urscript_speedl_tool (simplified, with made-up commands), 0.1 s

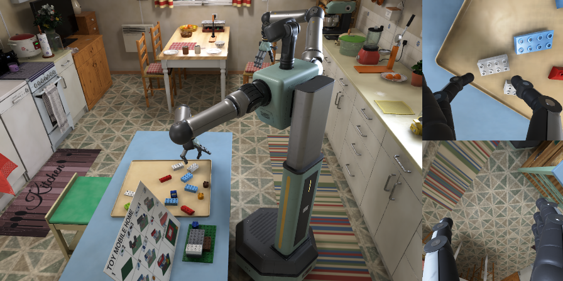R 344 717 1995, 0 100 0, -76 0 -65, 126, tips 0 -75 145, 23 74 147, 0 74 147, -23 74 147. L -137 1035 1354, 1 100 2, -84 1 -55, 59, tips 0 39 145, 23 -103 129, 0 -38 147, -23 -103 129. Base. Camera 1112, -2 56 83, 100 3 0

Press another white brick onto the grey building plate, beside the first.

right: speedl(in_tool([0.000, 0.000, 0.000, 0.00, 0.00, 0.00]), a=5)
right: rq_move(0)
right: set_thumb([0.000, 0.000, 0.000])
right: set_index([0.000, 0.000, 0.000])
right: set_middle([0.000, 0.000, 0.000])
right: set_ring([0.000, 0.000, 0.000])
left: speedl(in_tool([0.006, 0.005, 0.085, 0.00, 0.00, 0.00]), a=5)
left: rq_move(134)
left: set_thumb([0.000, 0.000, 0.000])
left: set_index([0.000, 0.000, 0.000])
left: set_middle([0.000, 0.000, 0.000])
left: set_ring([0.000, 0.000, 0.000])
set_base([0.000, 0.000, 0.00])
